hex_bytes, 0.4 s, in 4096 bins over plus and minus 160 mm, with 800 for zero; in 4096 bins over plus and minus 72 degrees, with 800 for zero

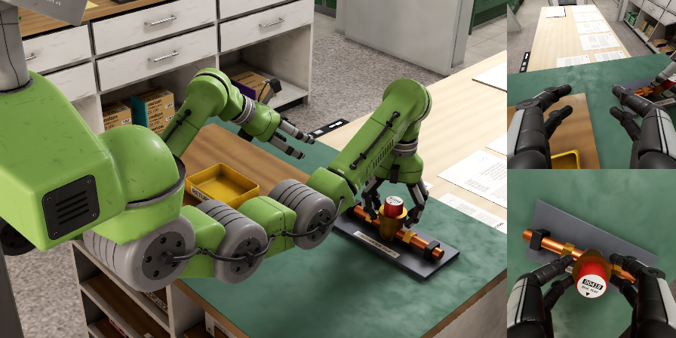R 280 799 1130, 0 100 0, 93 1 -37, 53, tips 18 -34 146, 18 35 147, -18 35 147, -18 -35 146. L 85 708 1278, 70 62 37, 47 0 -88, 60, tips 18 38 147, 18 -38 147, -18 -38 147, -18 38 147. Base. Camera 1727, 0 52 85, 100 1 0

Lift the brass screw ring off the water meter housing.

8008008008018007FAA817FA8367FF8007AE8078007B87F880083B7FF800800800800800800860800800800800800800800800800800800800800800800
